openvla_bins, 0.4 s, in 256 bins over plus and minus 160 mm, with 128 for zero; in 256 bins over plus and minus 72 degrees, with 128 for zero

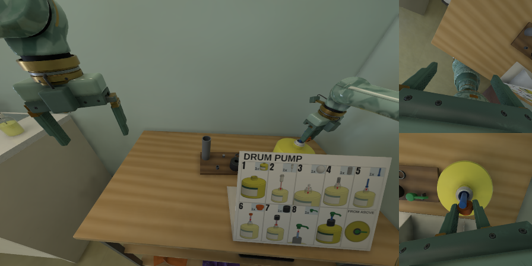R 456 20 561, -3 71 71, 96 -18 21, 29. L -234 2 299, 0 79 61, 96 -18 23, 110. Base. Camera 547, 0 -79 -61

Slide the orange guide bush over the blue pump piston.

129 121 120 128 128 128 48 128 128 128 128 128 128 255 128 128 128
